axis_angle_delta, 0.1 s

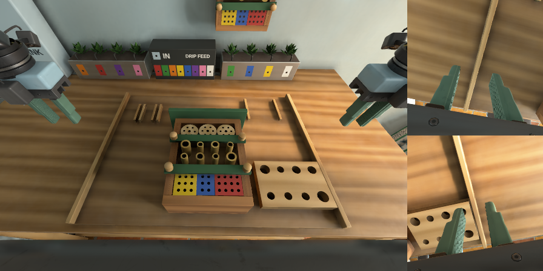R 446 -340 165, 1 0 -100, -2 -100 0, 28. L 454 319 166, 0 0 -100, -1 -100 0, 40. Base. Head 0 53. Camera 197 0 437, 60 0 -80, 0 -100 0

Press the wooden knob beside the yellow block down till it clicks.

done
